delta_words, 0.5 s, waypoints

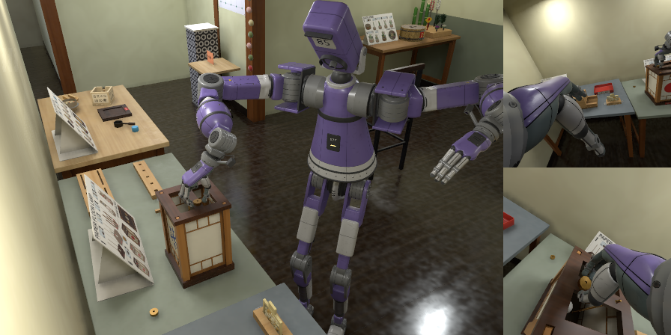R -192 784 1117, 0 100 1, -92 0 -38, 31, tips 15 23 124, 24 69 125, 6 68 125, -10 42 58. L 526 605 992, -42 91 5, 64 26 72, 96, tips 15 12 123, 21 -106 124, 4 -106 125, -13 -107 122. Base. Camera 1095, -1 51 86, 100 2 0

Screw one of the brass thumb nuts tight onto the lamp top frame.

R right 0 ccw 54 close 1t500501500i500500500m500501500r500498508 L right 1 tipaway 0
